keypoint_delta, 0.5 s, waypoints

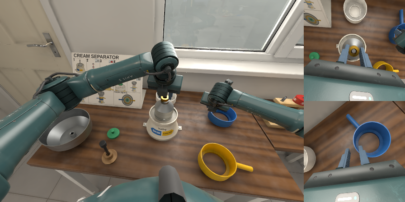R 304 438 440, 31 81 49, 86 -1 -51, 26. L 54 321 387, 11 92 38, 96 0 -28, 31. Base. Camera 532, 0 67 74, 100 0 0

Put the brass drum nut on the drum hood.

R500500500 L486503507496500486562501482
